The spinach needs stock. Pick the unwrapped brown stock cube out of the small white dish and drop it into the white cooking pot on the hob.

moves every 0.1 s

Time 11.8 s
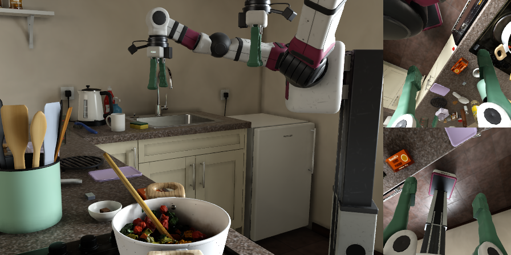C510 R474524568500600500523500597100e525487595 L543504500500600500477500403100e571457448

L500500500500500500460
L495502498501498500460
L486505495502494500460
L475509492504489500500
L467514489505485500460
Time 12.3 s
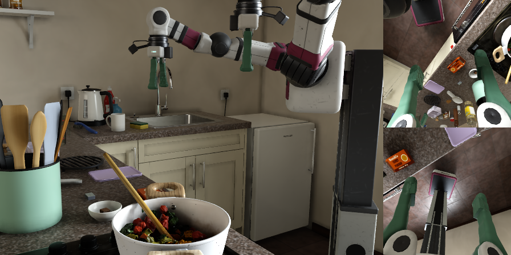C510 R474523568500600500523500597100e525487595 L535507498500600505489505401088e564463445

L463517488505482501460
L463518489505481501460
L463519491506480501460e471543490
L461522491506476500464e482532494
L458524490506473500500e487530497
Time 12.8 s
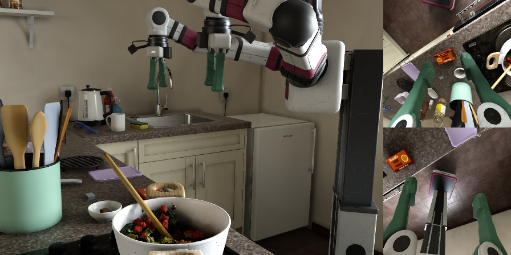C510 R474524568500600500523500597100e525487595 L514518492497599516529516406043e550483439

R501500501 L454527489506471500500
L450531489507468499500
L449535489507465498500
L450537489506463497500
L452537491505463496500
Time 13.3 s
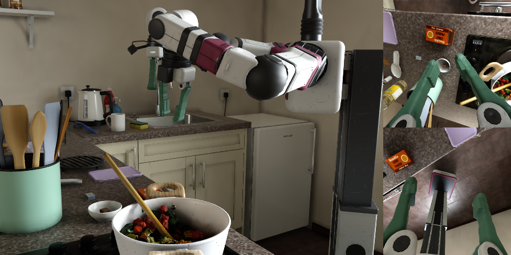C510 R474524568500600500523500597100e525488595 L490535486490597524576523439030e538509442

L455537493504463495500
L457538494503463494500
L457539494503463494500
L458541496501463494500
L461542497500463493500
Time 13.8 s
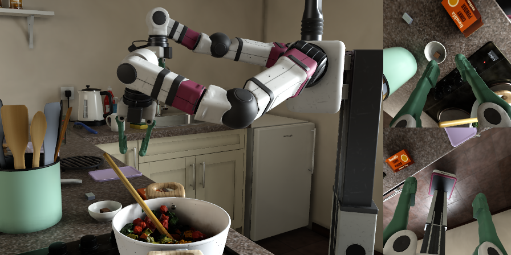C510 R474524568500600500523500597100e525488595 L464559482487597522599511510030e527526455

L465540498498464493500
L468538499496467493500
L474533501494472495500
L480528501494476497500
L485521500494481498500
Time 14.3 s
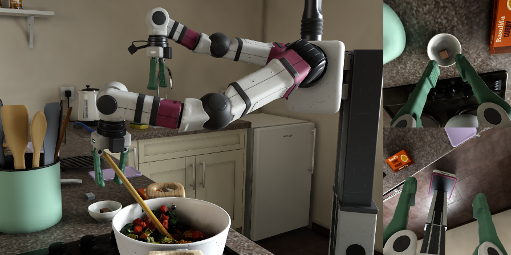C510 R474524568500600500523500597100e525488595 L450578482491599509581502559030e515530471

L490514500495486499500
L494507500496492500500
hold
L499500499
hold
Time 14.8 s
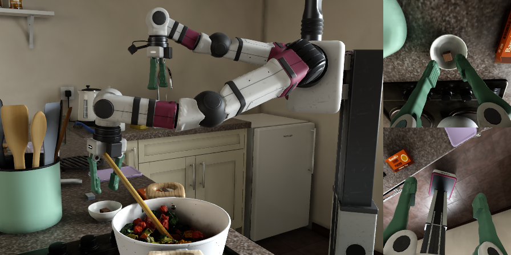C510 R474524568500600500523500597100e525487595 L448581482491600503574504567030e513529475

hold
L500504499
L500512499500499500500
L501518499500499499500
L500521500500499499500
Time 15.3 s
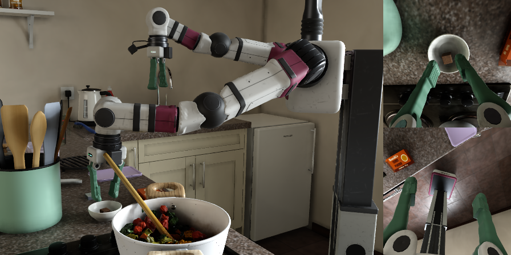C510 R474524568500600500523500597100e525487595 L448587481492600503574504567030e513530476

L500520500
L500517500
L500513500
L500509500
L500504500
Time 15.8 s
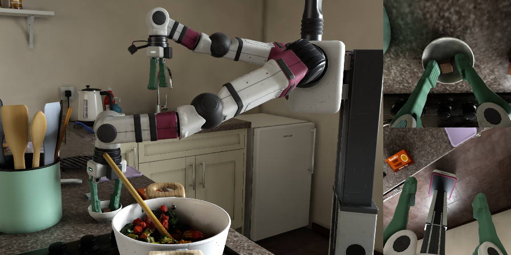C510 R474524568500600500523500597100e525488595 L448595481492600503573503568030e512530479

hold
L500500500500500500488
hold
hold
hold
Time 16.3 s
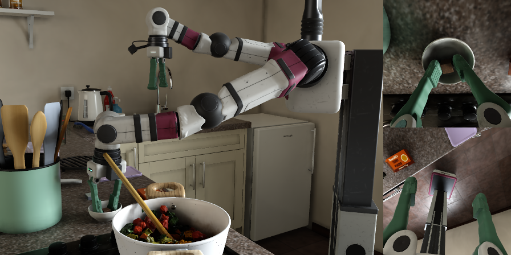C510 R474524568500600500523500597100e525488595 L448595481492600503574503568020e511530479

hold
L501500500500500501497
hold
hold
hold
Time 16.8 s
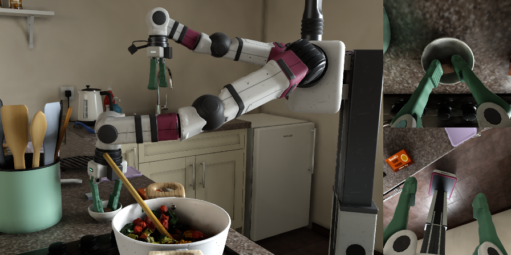C510 R474524568500600500523500597100e525487595 L448595481491600503573504568018e512531479

hold
L500491500
L500482500
L502475499
L504472498
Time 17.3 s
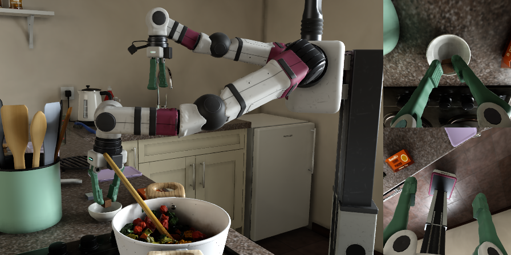C510 R474524568500600500523500597100e525487595 L449587481491600503573504568018e513531476

L506472497
L508476497500500499500
L508482496
L507488496
L505494497
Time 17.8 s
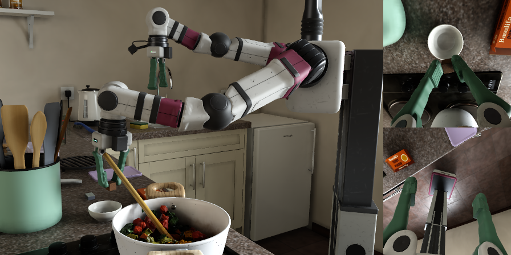C510 R474524568500600500523500597100e525487595 L452577479492600503573504568018e516530471

hold
hold
hold
L497488497500501502500
L493475494501503504500
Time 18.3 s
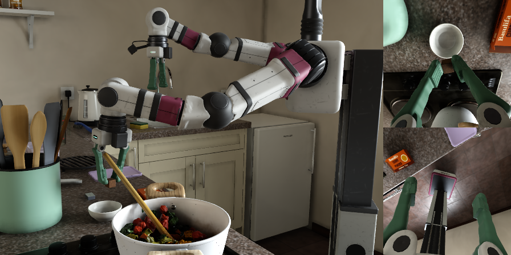C510 R474524568500600500523500597100e525487595 L451573478490599503574505567018e516529470

L491464489502505506500
L492456484502505508500
L494450478501505508500
L497449472501505508500
L502454464500504507500
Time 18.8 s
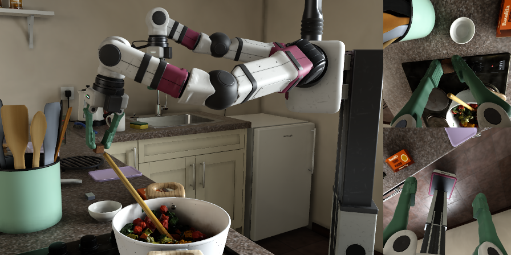C510 R474524568500600500523500597100e525487595 L448548466476597507579515560018e517516461

L508461457499502505500
L514474451499499502500
L519487447499496500500
L523503447498494497500
L526515449498494495500
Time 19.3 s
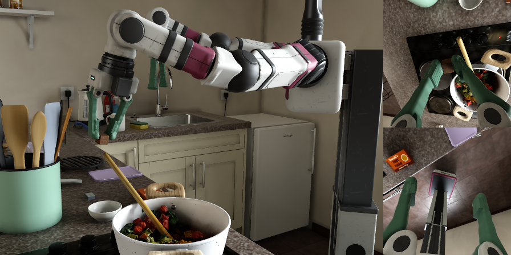C510 R474524568500600500523500597100e525487595 L458540439476597504576516563018e526506450

L527525453498494493500
L529531457498493492500
L531536462497493492500
L532537466497494492500
L531535471498495492500
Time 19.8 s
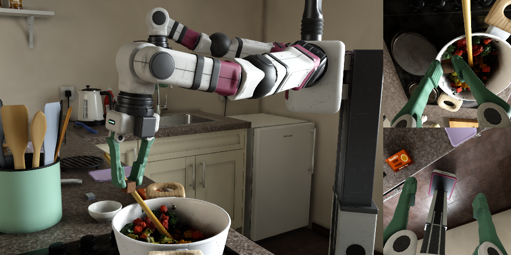C510 R474524568500600500523500597100e525488595 L475558417490599499570508571018e533509445

L529532476498496492500
L525528482498497494500
L522523486498498495500
L517516490499498496500
L512511493499499497511
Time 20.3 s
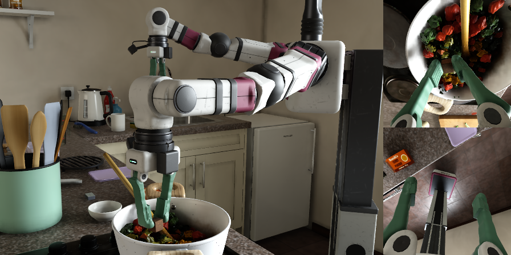C510 R474524568500600500523500597100e525488595 L487571409500600497567502575018e537513443

L506506496
hold
L500499501
hold
hold
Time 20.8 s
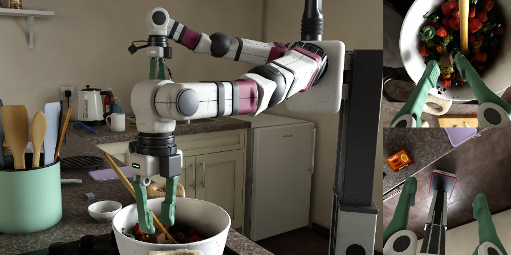C510 R474524568500600500523500597100e525487595 L488572408501600496567502574029e538514443

hold
hold
hold
L504489503501499501530
L509477507502499502500
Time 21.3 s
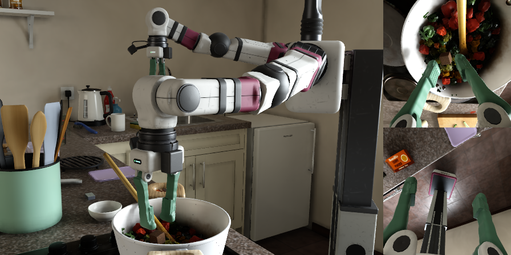C510 R474524568500600500523500597100e525487595 L489569409500600497566503575029e539513442

L515467512502500501500
L518462517
L518463520501500498500
L516468521501500496500
L512475518501500496500
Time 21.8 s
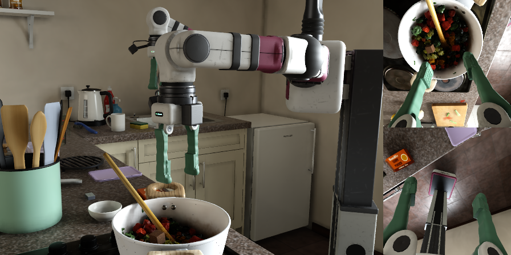C510 R475523568500600500523500597100e525487595 L498551418502600497566501575059e553499435

L508482514501500496500
L505491508
hold
L501500500500500500500
L501499500
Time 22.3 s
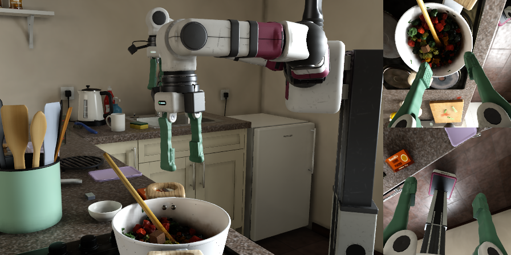C510 R474524568500600500523500597100e525487595 L499547421505600497566499575059e554493435

hold
hold
hold
hold
hold
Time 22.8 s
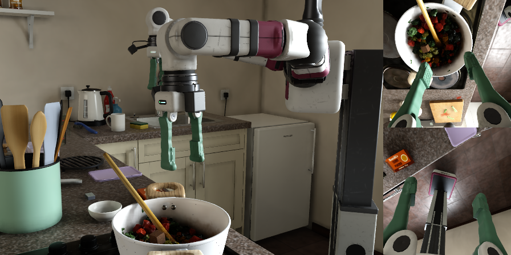C510 R474524568500600500523500597100e525487595 L499547421505600497566499575059e554493435

hold
hold
hold
hold
hold
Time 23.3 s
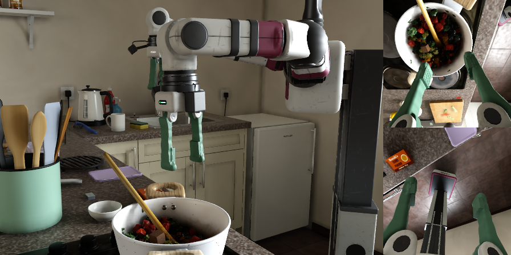C510 R474524568500600500523500597100e525487595 L499547421505600497566499575059e554493435

hold
hold
hold
hold
hold
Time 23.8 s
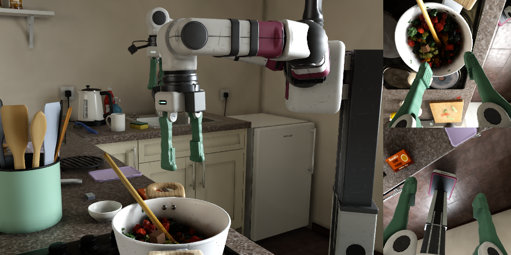C510 R474524568500600500523500597100e525487595 L499547421505600497566499575059e554493435

hold
hold
hold
hold
hold
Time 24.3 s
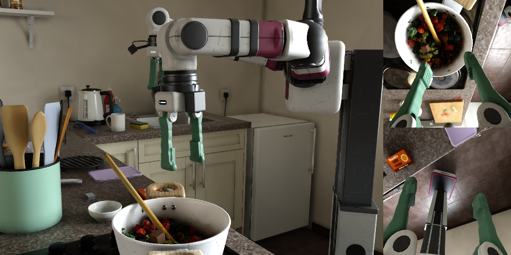C510 R474524568500600500523500597100e525487595 L499547421505600497566499575059e554493435

done
